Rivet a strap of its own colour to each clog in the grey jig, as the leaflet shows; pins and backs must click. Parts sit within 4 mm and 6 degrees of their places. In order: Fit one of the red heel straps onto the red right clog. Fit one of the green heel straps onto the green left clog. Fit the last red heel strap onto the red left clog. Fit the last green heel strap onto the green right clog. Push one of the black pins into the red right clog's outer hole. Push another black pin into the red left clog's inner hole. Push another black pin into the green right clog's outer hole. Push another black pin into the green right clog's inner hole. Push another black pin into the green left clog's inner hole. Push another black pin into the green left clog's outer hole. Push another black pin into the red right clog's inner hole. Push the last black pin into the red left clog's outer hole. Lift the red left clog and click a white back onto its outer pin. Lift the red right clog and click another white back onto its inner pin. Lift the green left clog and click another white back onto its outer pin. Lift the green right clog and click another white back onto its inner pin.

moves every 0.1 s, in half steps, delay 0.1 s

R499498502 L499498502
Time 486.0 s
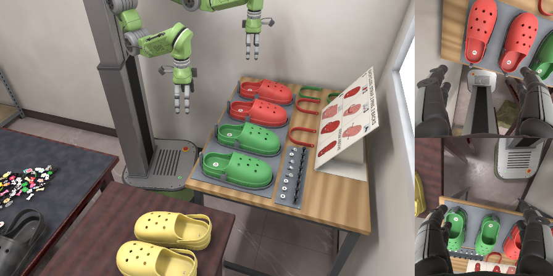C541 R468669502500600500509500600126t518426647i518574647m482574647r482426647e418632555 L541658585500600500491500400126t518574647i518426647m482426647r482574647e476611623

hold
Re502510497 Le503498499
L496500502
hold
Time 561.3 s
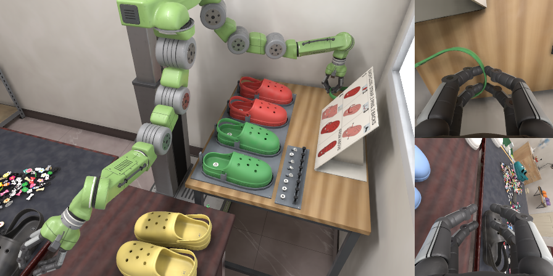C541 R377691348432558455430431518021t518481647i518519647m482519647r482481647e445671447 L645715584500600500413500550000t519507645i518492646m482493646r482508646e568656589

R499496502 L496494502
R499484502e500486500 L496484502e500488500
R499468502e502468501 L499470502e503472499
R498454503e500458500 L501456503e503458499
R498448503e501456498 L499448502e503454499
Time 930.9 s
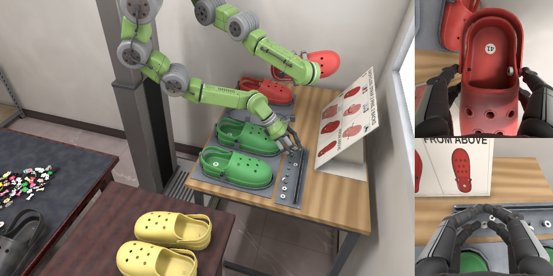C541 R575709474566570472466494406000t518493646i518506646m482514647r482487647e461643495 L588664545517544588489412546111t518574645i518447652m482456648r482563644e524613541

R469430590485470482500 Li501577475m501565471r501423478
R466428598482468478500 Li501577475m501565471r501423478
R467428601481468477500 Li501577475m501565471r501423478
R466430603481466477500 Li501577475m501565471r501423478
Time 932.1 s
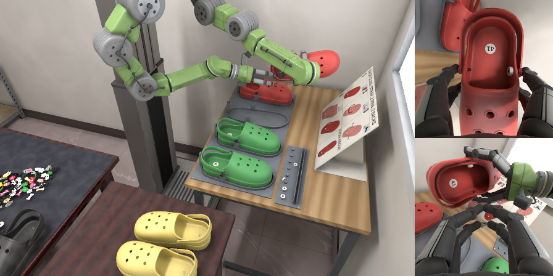C541 R557665534597525506517456412000t518493646i518506646m482514647r482487647e431643490 L587664545517544588489412546111t518574645i518447652m482456648r482563644e524613541

R530486540493490492500 Li501577475m501565471r501423478
R544496528498494496500 Li501577475m501565471r501423478
R551500520 Li501577475m501565471r501423478
R547502515 Li501577475m501565471r501423478
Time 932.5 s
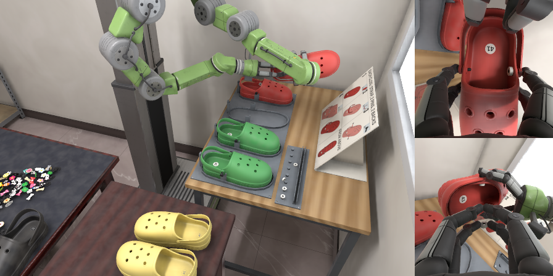C541 R564662542598519510519451415000t518493646i518506646m482514647r482487647e437645493 L587664545517544588489412546111t518574645i518447652m482456648r482563644e524613541

R540504511 Li501577475m501565471r501423478
R527504509 Li501577475m501565471r501423478
R518500506 Li501577475m501565471r501423478
R508498502 Li501577475m501565471r501423478
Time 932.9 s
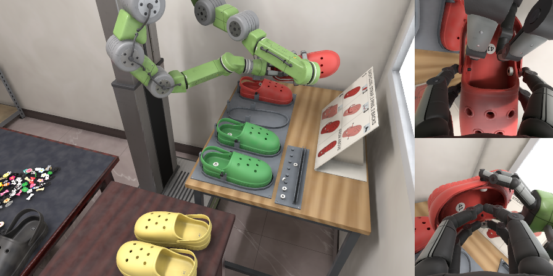C541 R572663544598519511519451415000t518493646i518506646m482514647r482487647e444646498 L588664545517544588489412546111t518574645i518447652m482456648r482563644e524613541

R502498501 Li501577475m501565471r501423478
Li501577475m501565471r501423478
Li501577475m501565471r501423478
Li501577475m501565471r501423478
Li501577475m501565471r501423478
Li501577475m501565471r501423478
Li501577475m501565471r501423478
Li501577475m501565471r501423478
Li501577475m501565471r501423478
Li501577475m501565471r501423478
Li501577475m501565471r501423478
Li501577475m501565471r501423478
Li501577475m501565471r501423478
Li501577475m501565471r501423478
Li501577475m501565471r501423478
Li501577475m501565471r501423478
Li501577475m501565471r501423478
Li501577475m501565471r501423478
Li501577475m501565471r501423478
Li501577475m501565471r501423478
Li501577475m501565471r501423478
Li501577475m501565471r501423478
Li501577475m501565471r501423478
Li501577475m501565471r501423478
Li501577475m501565471r501423478
Li501577475m501565471r501423478
Li501577475m501565471r501423478
R502498504 Li501577475m501565471r501423478
R510500506 Li501577475m501565471r501423478
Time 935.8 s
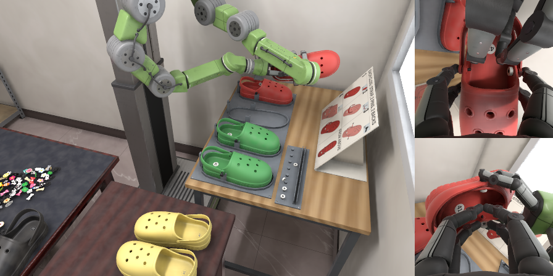C541 R573663544598519511519451415000t518493646i518506646m482514647r482487647e446646499 L587664545517544588489412546111t518574645i518447652m482456648r482563644e524613541

R518500506 Li501577475m501565471r501423478
R523502509 Li501577475m501565471r501423478
R525500510 Li501577475m501566471r501423478
R521502508 Li501577475m501566471r501423478
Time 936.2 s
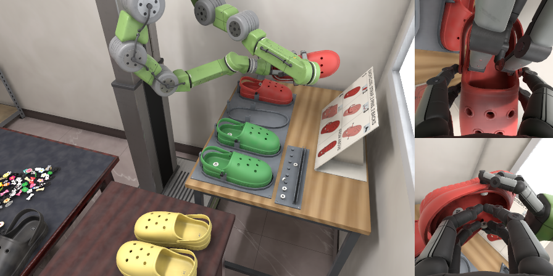C541 R577663546598519511519451415000t518493646i518506646m482514647r482487647e449646501 L587664545517544588489412546111t518574645i518447652m482456648r482563644e524613541

R516502505 Li501577475m501566471r501423478
R511500504 Li501577475m501566471r501423478
R508502502 Li501577475m501566471r501423478
R504504500 Li501577475m501566471r501423478
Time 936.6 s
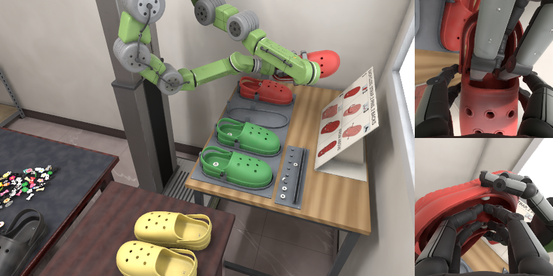C541 R581664547598519511519451415000t518493646i518506646m482514647r482487647e453646503 L588664545517544588489412546111t518574645i518447652m482456648r482563644e524613541

R501504498 Li501577475m501566471r501423478
R498504499 Li501577475m501566471r501423478
R498504499 Li501577475m501566471r501423478
Li501577475m501566471r501423478
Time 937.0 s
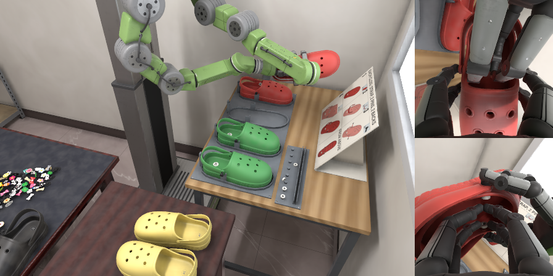C541 R582665546598519511519451415000t518493646i518506646m482514647r482487647e453646503 L587664545517544588489412546111t518574645i518447652m482456648r482563644e524613541

Li501577475m501566471r501423478
Li501577475m501566471r501423478
Li501577475m501566471r501423478
Li501577475m501566471r501423478
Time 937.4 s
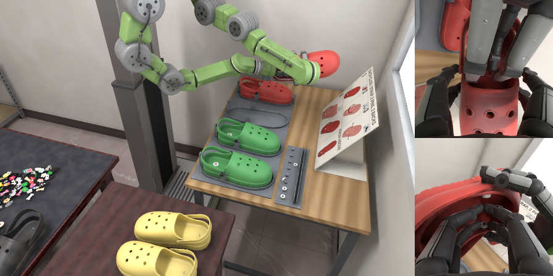C541 R582665546598519511519451415000t518493646i518506646m482514647r482487647e453646503 L587664545517544588489412546111t518574645i518447652m482456648r482563644e524613541

Li501577475m501566471r501423478
Li501577475m501566471r501423478
Li501577475m501566471r501423478
R498500499 Li501577475m501566471r501423478
Li501577475m501566471r501423478
Rt500500499i500499499m500495498r500505498 Li501577475m501566471r501423478
Rt500495500i500505500m500499499r500501499 Li501577475m501566471r501423478
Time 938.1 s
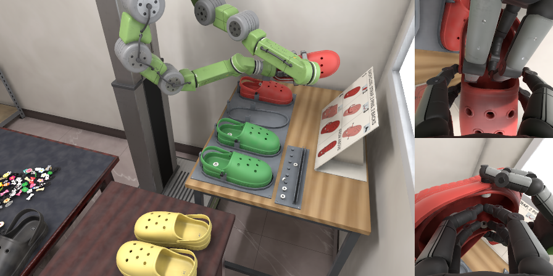C541 R582666546598519511519451415000t518493646i518506646m482514647r482486647e453646503 L587664545517544588489412546111t518574645i518447652m482456648r482563644e524613541

Rt500491501i500510501m500503500r500497500 Li501577475m501566471r501423478
Rt500491501i500511501m500504500r500496500 Li501577475m501566471r501423478
Rm500504500r500496500 Li501577475m501566471r501423478
Rr500498500 Li501577475m501566471r501423478
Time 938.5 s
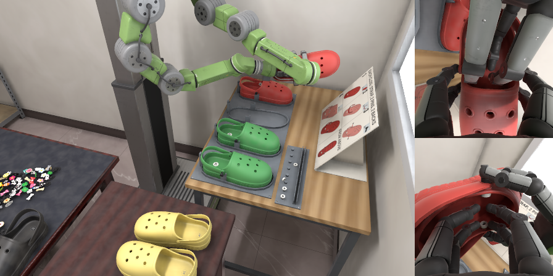C541 R582666546598519511519451415012t518485647i518513647m482515647r482484647e453646503 L587664545517544588489412546111t518574645i518447652m482456648r482563644e524613541

Rm500503500 Li501577475m501566471r501423478
Rt500499500 Li501577475m501566471r501423478
Rt500498500 Li501577475m501566471r501423478
Li501577475m501566471r501423478
R499500502 Li501577475m501566471r501423478
Li501577475m501566471r501423478
R498496503 Li501577475m501566471r501423478
R499492506m500502501 Li501577475m501566471r501423478
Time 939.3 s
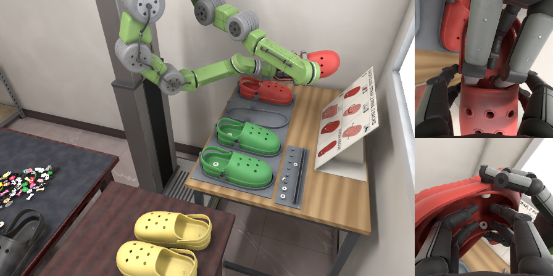C541 R582666546598519511519451415018t518483646i518517647m482518646r482482647e454646503 L588664545517544588489412546111t518574645i518447652m482456648r482563644e524613541

R499488509 Li501577475m501566471r501423478
R498486511t500497501m500500501 Li501577475m501566471r501423478
R498488508501498498500 Li501577475m501566471r501423478
Li501577475m501566471r501423478
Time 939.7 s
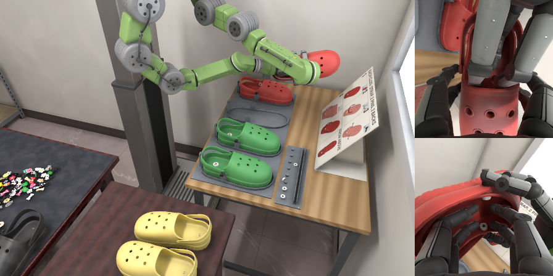C541 R582664547597520511519451415018t518483646i518517647m482518647r482482647e454646503 L588663545517543588490411545111t518574645i518448652m482456648r482563644e524613541

Rm500501500 Li501577475m501566471r501423478
Rt500498501i500498500m500498500r500501500 Li501577475m501566471r501423478
Rt500504501i500494500m500494500r500505500 Li501577475m501566471r501423478
Rt500504500 Li501577475m501566471r501423478
Rt500506500i500494500m500494500r500505500 Li501577475m501566471r501423478
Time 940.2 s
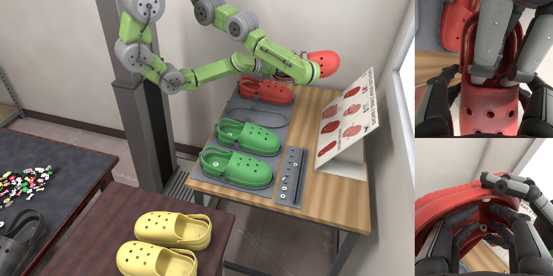C541 R582664548598519512520451415014t518485647i518514647m482515647r482484647e454646503 L588664545517543588490411545111t518574645i518447652m482456648r482563644e524613542

Rt500506500i500494500m500493500r500505500 Li501577475m501566471r501423478
Rt500505500i500494500m500494500r500505500 Li501577475m501566471r501423478
Rt500505500i500494500m500493500r500505500 Li501577475m501566471r501423478
R499498502t500505500r500506500 Li501577475m501566471r501423478
